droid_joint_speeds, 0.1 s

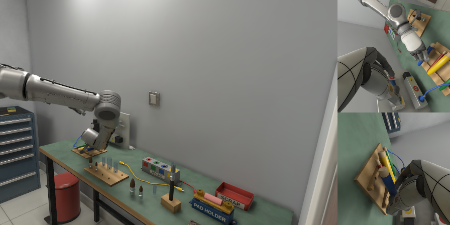R joints 68 45 -112 93 -63 -23 100, 601 -41 45, 64 15 -75, 2 98 21, 5, tips 17 35 122, 19 65 123, 7 48 68, -11 47 60. L joints 68 62 -85 133 22 -41 13, 583 79 244, 64 2 -77, -4 100 0, 13, tips 16 -29 122, 18 -71 123, 7 -47 80, -10 -44 71. Torso joints 810. Base. Camera -74 -1110 567, 78 59 -22, 61 -79 6

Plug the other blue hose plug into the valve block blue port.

[-0.02, 0.01, 0.05, -0.02, -0.07, 0.04, 0.05, 1.00, 0.000, 0.000, 0.000, 0.000, 0.000, 0.000, 0.000, 0.000, 0.000, 0.000, 0.000, 0.000, 0.00, 0.00, 0.00, 0.00, 0.00, 0.00, 0.00, 0.87, 0.000, 0.000, 0.000, 0.000, 0.000, 0.000, 0.000, 0.000, 0.000, 0.000, 0.000, 0.000, 0.000, 0.000, 0.000, 0.00]
